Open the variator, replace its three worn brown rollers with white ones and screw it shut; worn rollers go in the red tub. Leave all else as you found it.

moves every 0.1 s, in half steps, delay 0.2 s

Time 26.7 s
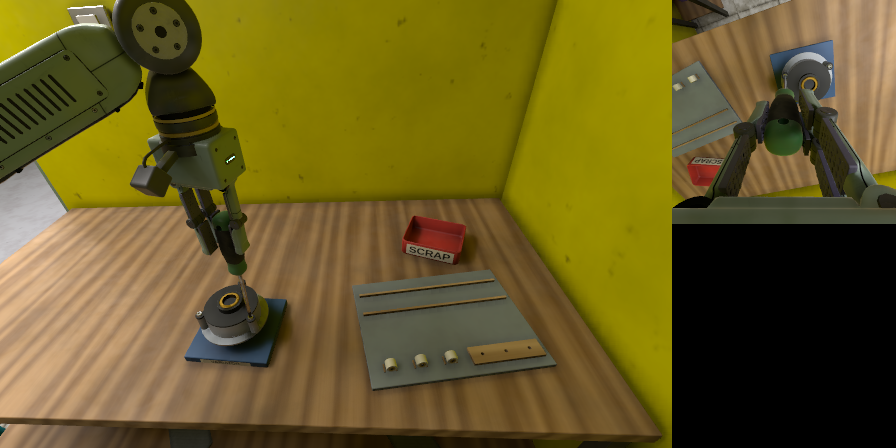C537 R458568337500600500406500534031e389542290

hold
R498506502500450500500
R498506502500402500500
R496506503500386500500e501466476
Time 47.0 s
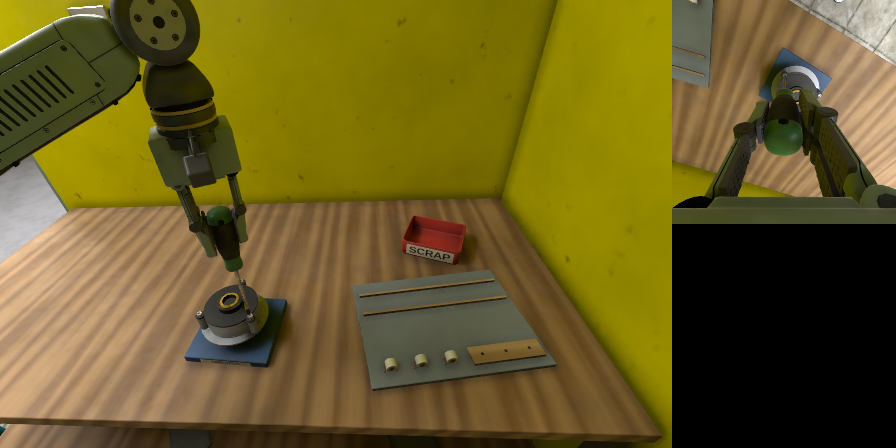C537 R458566338500600500401500483031e390541290

R502508498500566500500
R500512500500524500500
R500508500
hold
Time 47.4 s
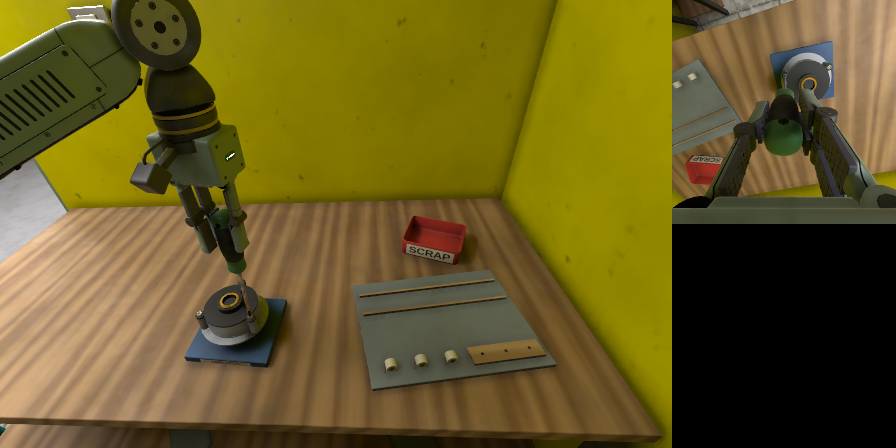C537 R458567337500600501406500534031e390542290

hold
R498506502498450500500
R499506504498402500500e500458470
R496506503500384500500
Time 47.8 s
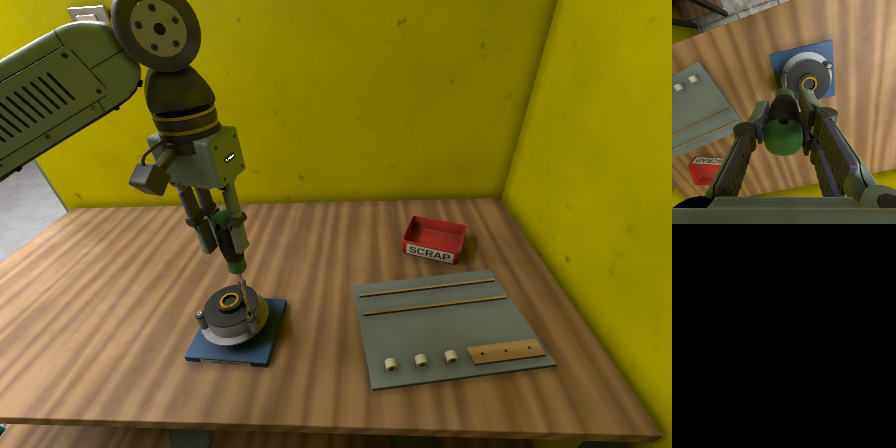C537 R458567337500600500401500511031e390541290

R496506503500382500500e499476480
R496506501498382500500e498500498
R496506501498382500500e498504500
R496506499500382500500e497500496
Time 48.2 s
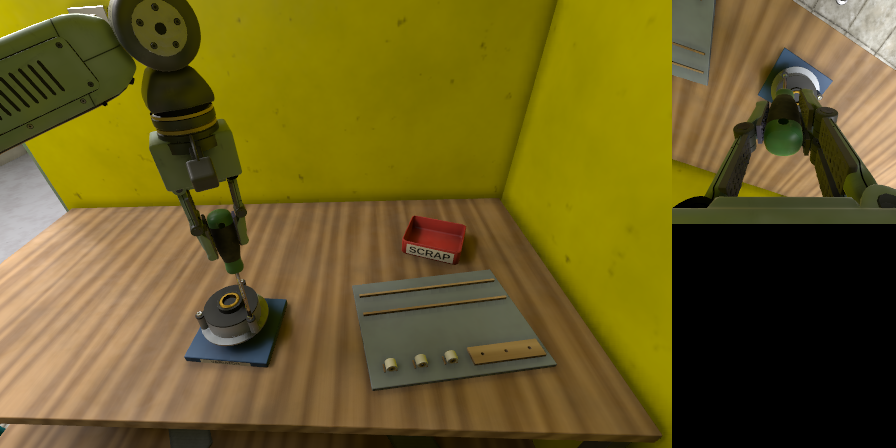C537 R458567338500600500427500431031e390535285

R498506498500382500500e496506501
R498506498498382500500e496506503
R498506498498384500500e497500496
R497506496500382500500e496504499
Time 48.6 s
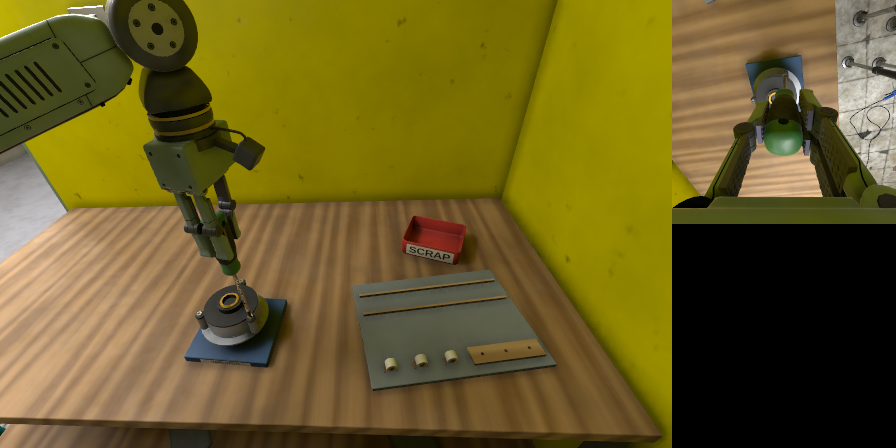C537 R457567337500600500505500400031e389535285

R497506496500380500500e495512505
R500506498498380498500e497510505
R500506498498382498500e497500496
R501506496500382500500e498502500
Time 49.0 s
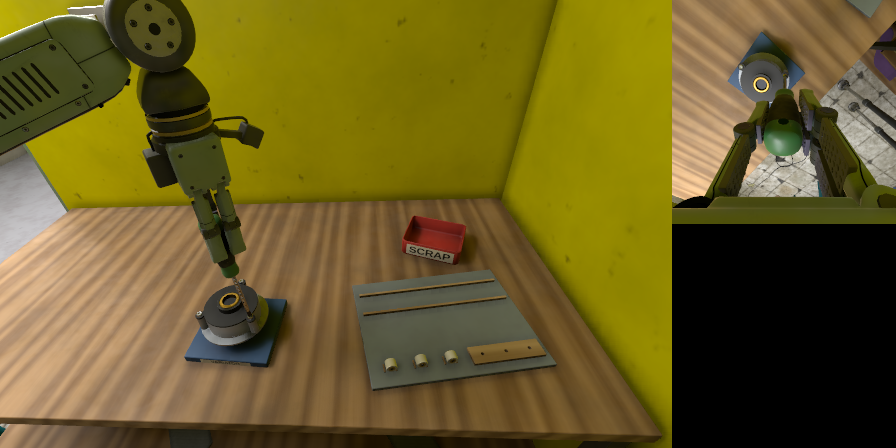C537 R457567337500600500572500431031e389536285

R503506495500380500500e498506502
R504506497498382500500e500500500
R504506497498380500500e500500500
R504506499500382500500e499506504
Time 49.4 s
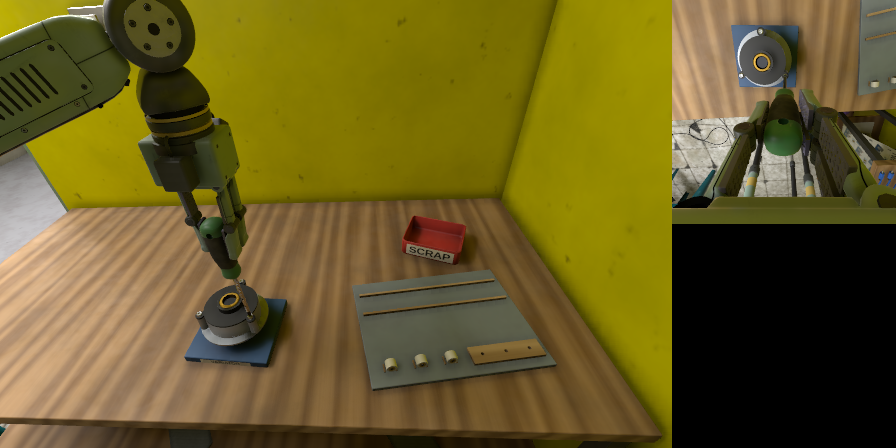C537 R457567336500600500599500510031e389535285

R504506499500382500500e500504502
R504506501500380498500e502498500
R504504501500388498500e502496498
R502500502500428500500
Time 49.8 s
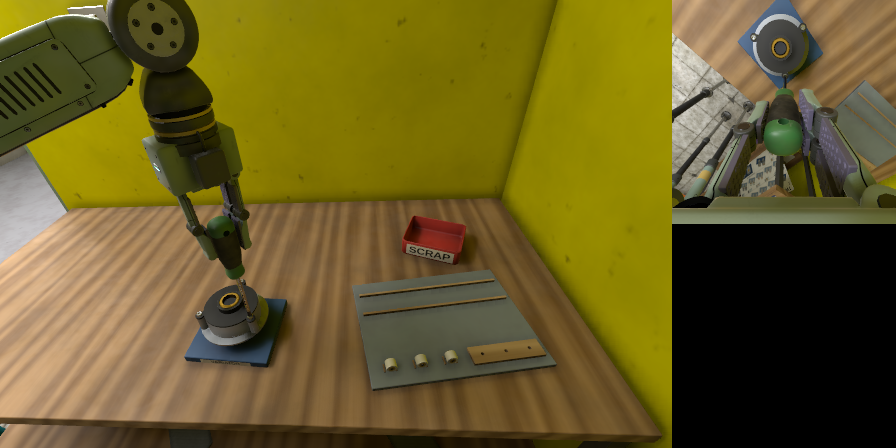C537 R458567336500600500557500582031e389535285

R500494500500482500500
R498492498500542500500
R498494498500590500500
R498498500500612500500
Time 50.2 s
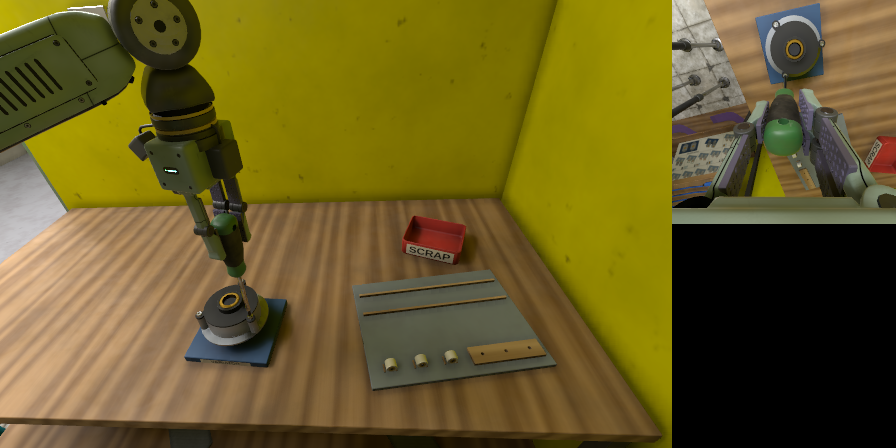C537 R458566336500600500542500591031e389535285

R496500501498616500500e498526518
R496500501498616500500e500500500
R496498501500614500500e499492494
R496498503502614500500e498500498
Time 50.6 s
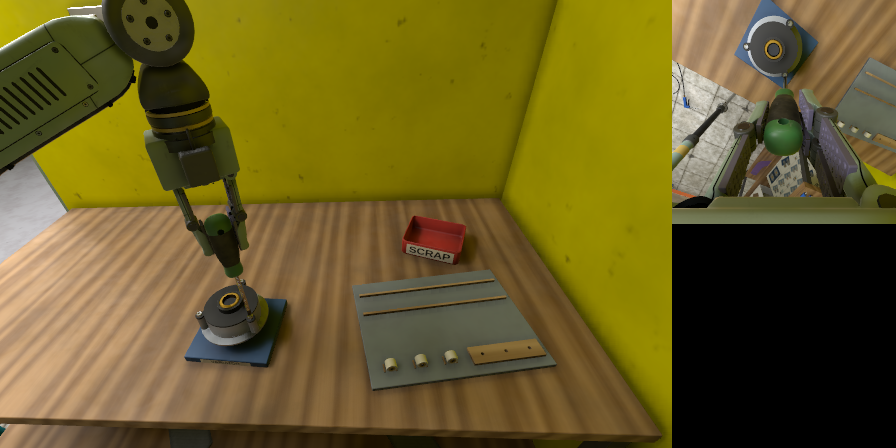C537 R457566336500600500596500528031e389541289

R499500504500616500500e500500500
R499500504500616500500e502496498
R498500502500616500500e500498498
R498500502500614500500e500500502
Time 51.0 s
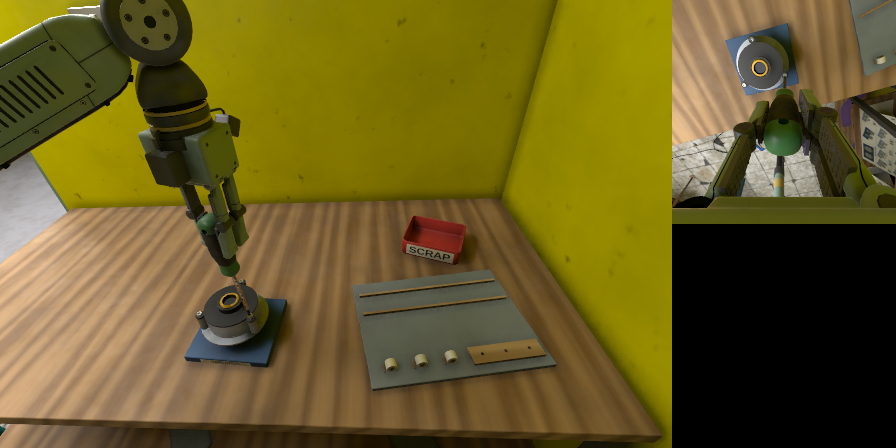C537 R457566337500600500577500436031e389540289

R501500504500616500500e503502504
R503500504500616500500e503504506
R503500504500616500500e503500504
R502500502500616500500e502492498
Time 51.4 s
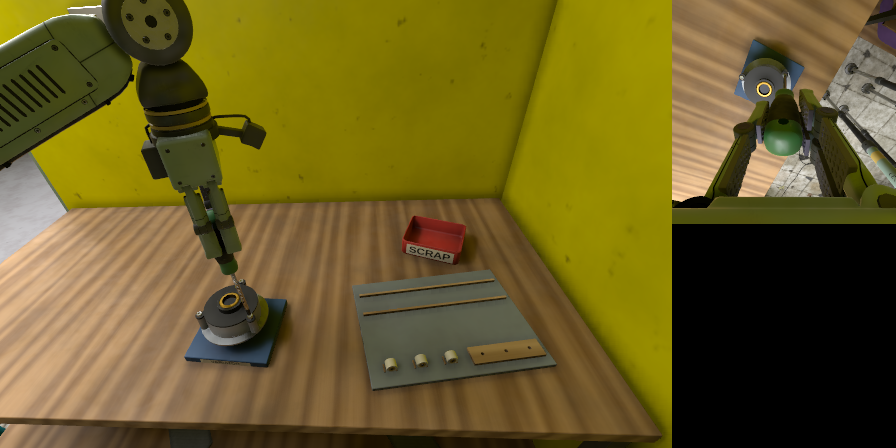C537 R457566337500600500501500400031e389541289

R502500502500614500500e503502504
R504498501500614500500e503502504
R504498501500616500500e502496500
R504500499500616500500e503504504
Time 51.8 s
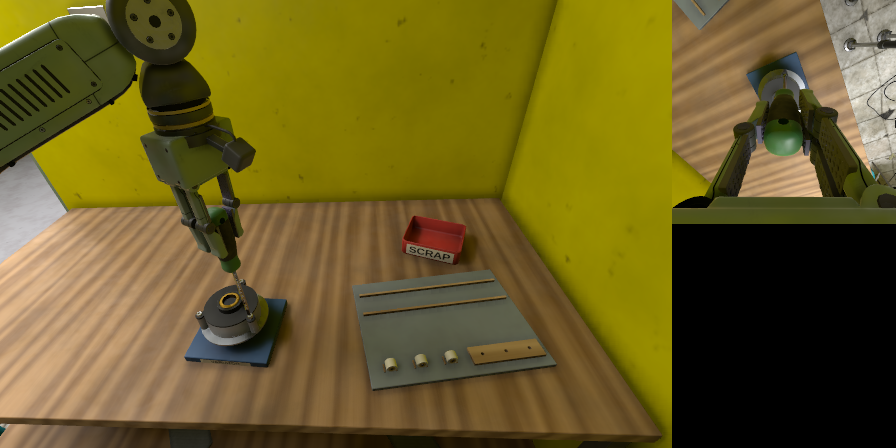C537 R458566338500600500425500434031e390541290

R504500497500618500500e500504502
R504502497500616500500e500500500
R502502498500608500500e500498498
R502508498500566500500
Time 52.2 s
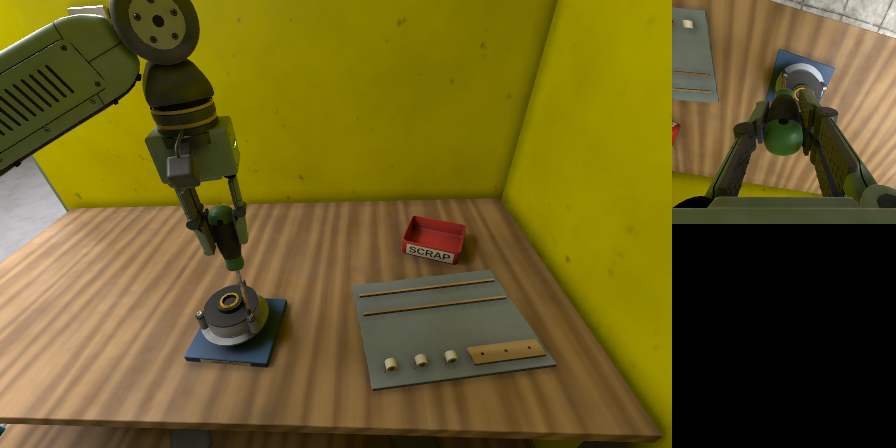C537 R458566337500600500401500514031e390541290

R500512500500524500500
hold
R500506500
hold
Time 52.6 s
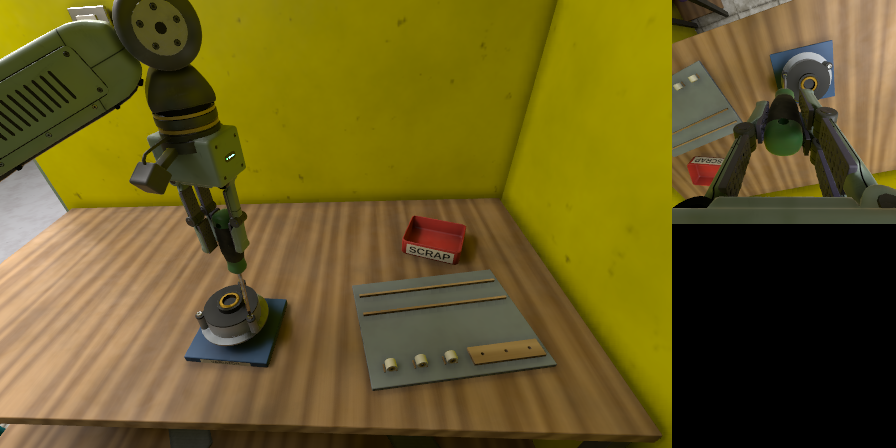C537 R458567337500600500406500534031e390542290

hold
R500506502500452500500
R498506502500402500500e498460472
R496506503500382500500
R496506503500380500500e499476480
R496506503498380500500e497500496
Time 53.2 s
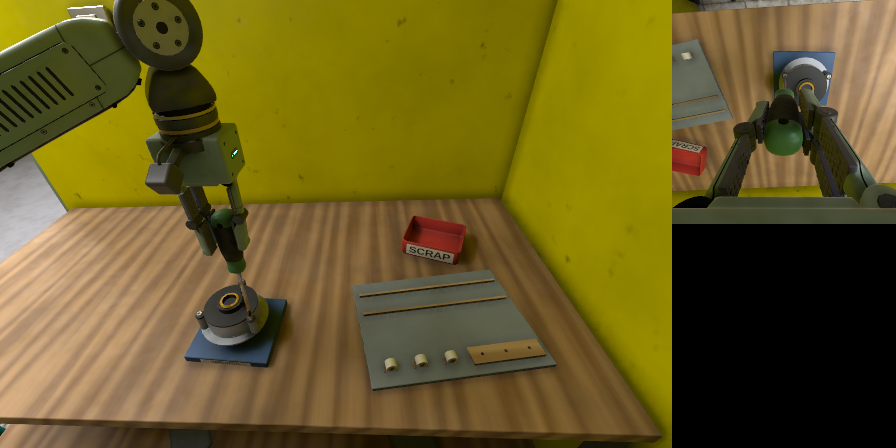C537 R458567337500600500401500489031e390535286

R496506501498382500500e498502498
R496506499500382500500e495500495
R496506499500380500500e494506499
R496506499498382500500e495514507
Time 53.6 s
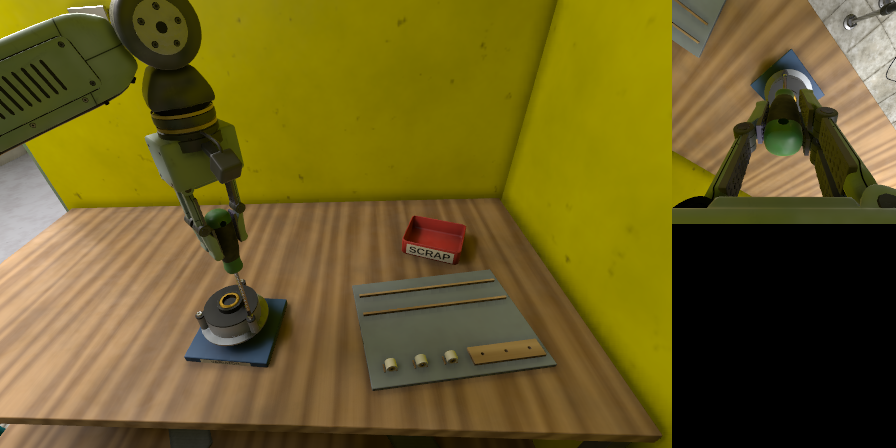C537 R457567337500600501454501411031e389534285

R498506498498380500500e496508503
R497506496500380500500e497502496
R499506496500380500500e496504499
R499506496498382500500e496504501
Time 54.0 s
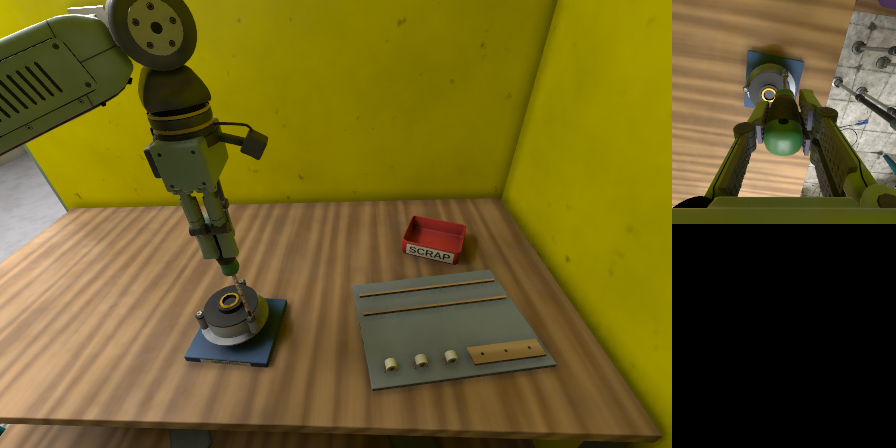C537 R457567337500600500528500404031e389535285

R499506496498382500500e497498496
R501506496500384500500e498502498
R502506498498380500500e498506502
R504506497498380498500e500500500
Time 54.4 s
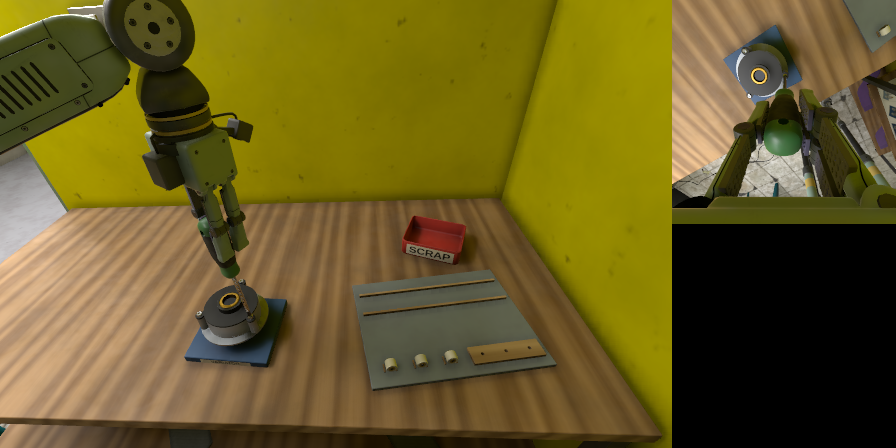C537 R457567336500600501591500459031e389535284

R504506497498380500500e500500500
R504506497500380500500e501504504
R504506499500380500500e500502502
R504506501500380498500e502498500
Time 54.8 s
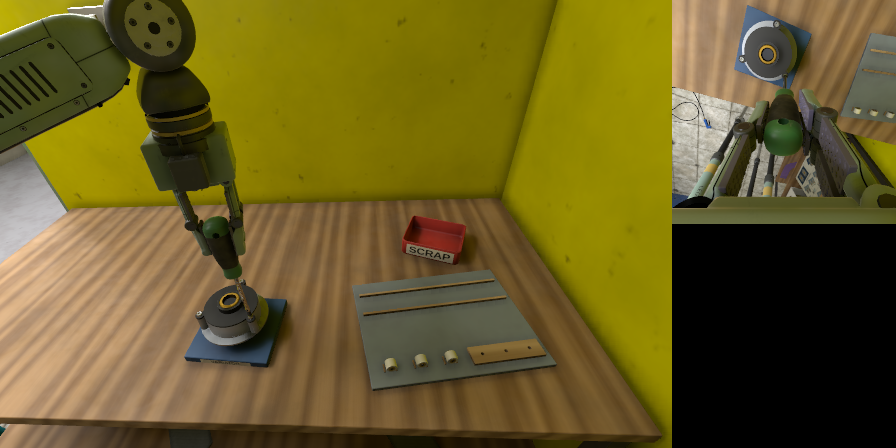C537 R457567336500600500590500544031e389535285

R505506503500380498500e501504504
R503506504500380498500e502500502
R503506504500386500500e502498500
R502500502500430500500
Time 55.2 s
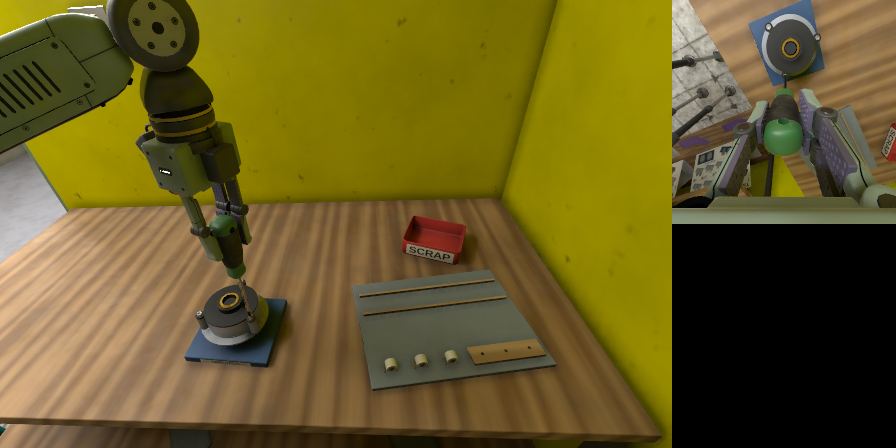C537 R458567336500600500513500599031e389534285

R500492502500482500500
R498484500500542500500e501506506
R498482498500586500500e501522520
R498490498500606500500
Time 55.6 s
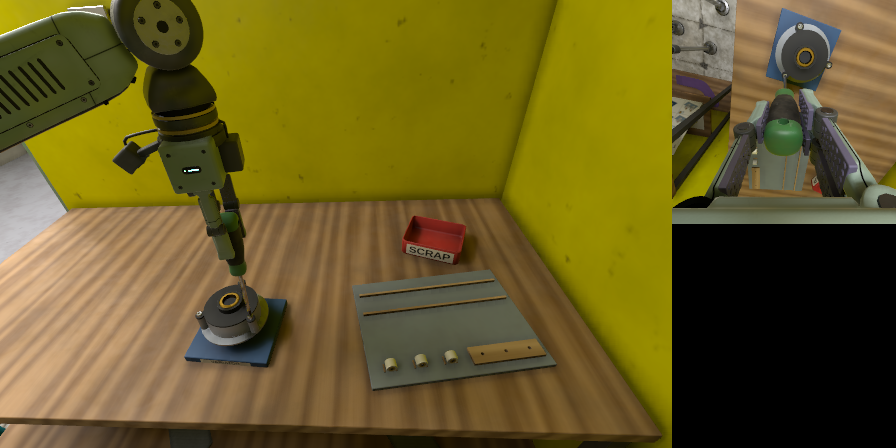C537 R458566336500600500489500599031e390534285

R496498503498612500500e499530522
R493500507498612500500e501514510
R491500511500614500500e500502502
R490500516502612500500e500500500
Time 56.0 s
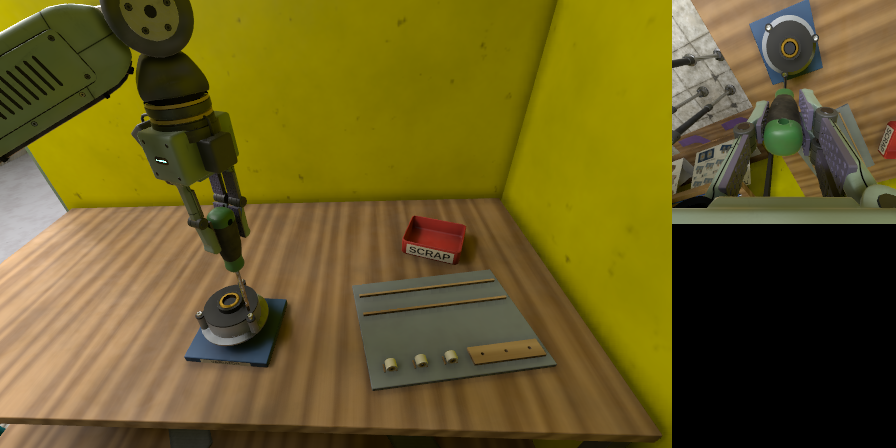C537 R457564337500600500571500571031e390540290

R488500518502612500500e500500502
R487500522500614500500e502500502
R489500524500612502500e506496503
R490498528500612502500e507504509
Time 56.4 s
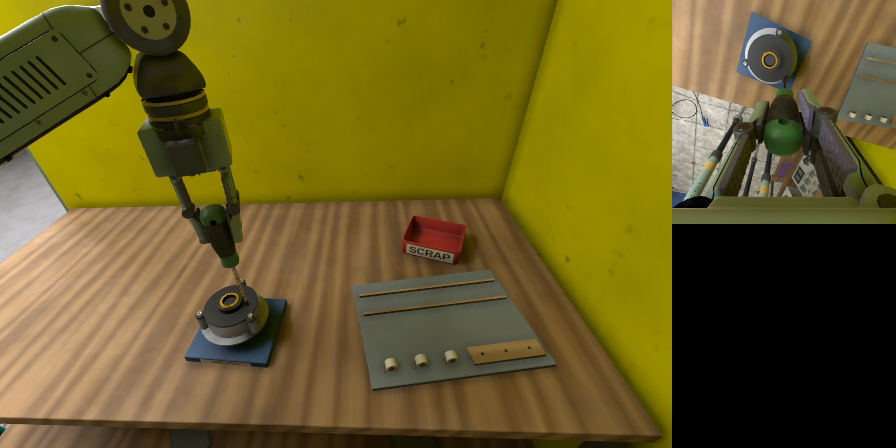C537 R455564341500600500600500495031e390540290

R488498528500614500500e507500507
R488500530500612500500e505500505
R488500530502614500500e507498505
R490500530502612500500e508504511
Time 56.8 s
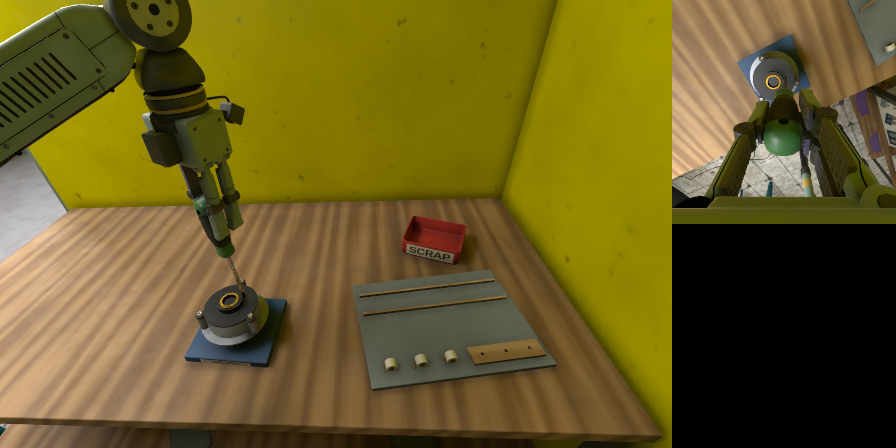C537 R453564346500600500571500430031e392540292

R492500529500614500500e509500509
R494500527500612500500e512500511
R493500523500610500500e509498507
R493498521500612502500e509500509
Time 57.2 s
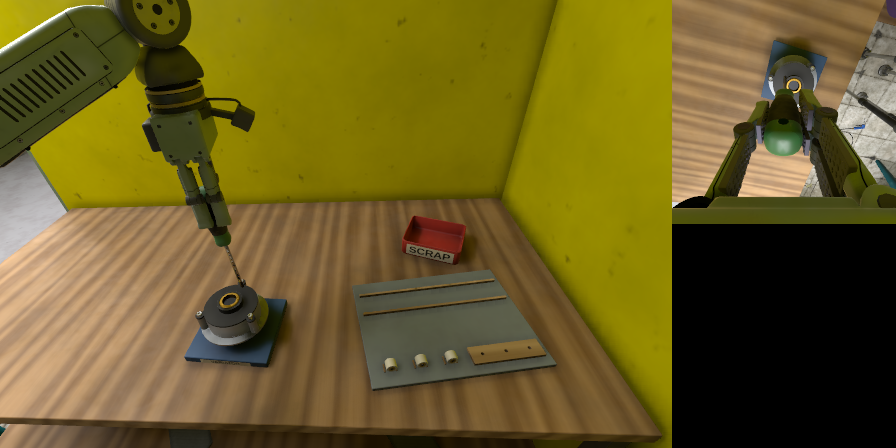C537 R451564352500600500495500400031e394541294

R495498521502612502500e509496505
R498500516500614500500e507504507
R498500512500612500500e506498503
R499500508500610500500e502500502
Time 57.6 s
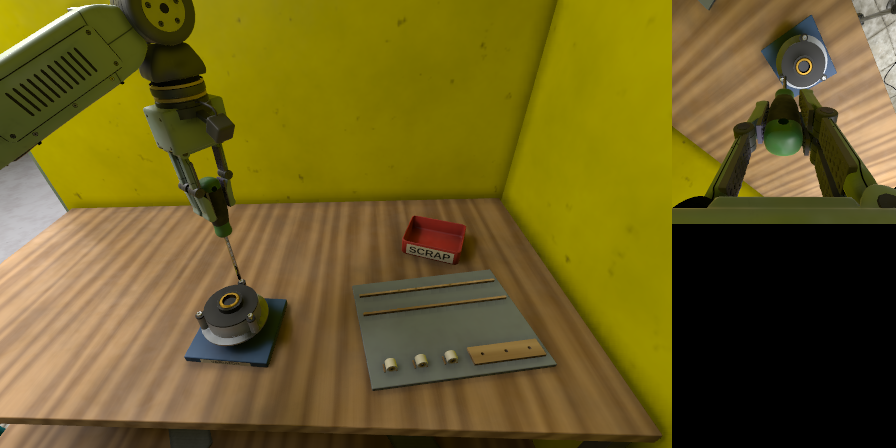C537 R450564357500600500416500446031e396541295

R500500502500610500500
R502508500500614500500e497522510
R502518498500606500500e494508499
R502516498500566500500e493500495
